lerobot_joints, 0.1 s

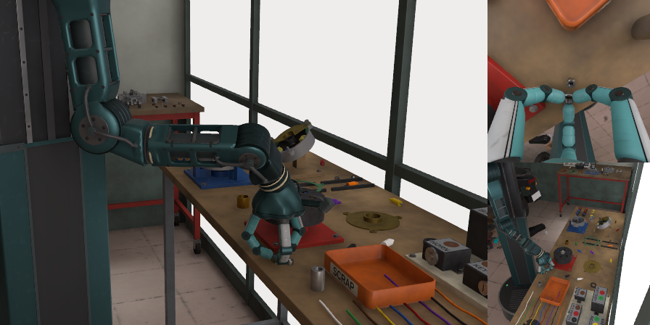R joints -41 -2 93 31 -65 125, 300 258 4, 1 0 -100, -2 -100 0, 15, tips 0 -16 135, 14 8 136, -14 8 136. Torso joints 811. Base. Camera 1032 -524 480, -70 66 -26, 68 73 2
{"j1.pos": -40.9, "j2.pos": -1.8, "j3.pos": 93.2, "j4.pos": 31.4, "j5.pos": -65.4, "j6.pos": 125.1, "grip.pos": 10, "thumb_x.pos": 0.0, "thumb_y.pos": -15.9, "thumb_z.pos": 135.3, "index_x.pos": 13.8, "index_y.pos": 8.0, "index_z.pos": 136.1, "middle_x.pos": -13.8, "middle_y.pos": 8.0, "middle_z.pos": 136.2, "t1.pos": 811.2, "forward.pos": 0.0, "left.pos": 0.0, "turn_left.pos": 0.0}

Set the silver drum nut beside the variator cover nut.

{"j1.pos": -41.0, "j2.pos": -2.0, "j3.pos": 92.9, "j4.pos": 31.4, "j5.pos": -65.1, "j6.pos": 125.0, "grip.pos": 16, "thumb_x.pos": 0.0, "thumb_y.pos": -21.9, "thumb_z.pos": 135.3, "index_x.pos": 18.8, "index_y.pos": 11.0, "index_z.pos": 136.1, "middle_x.pos": -18.8, "middle_y.pos": 11.0, "middle_z.pos": 136.2, "t1.pos": 811.0, "forward.pos": 0.0, "left.pos": 0.0, "turn_left.pos": 0.0}
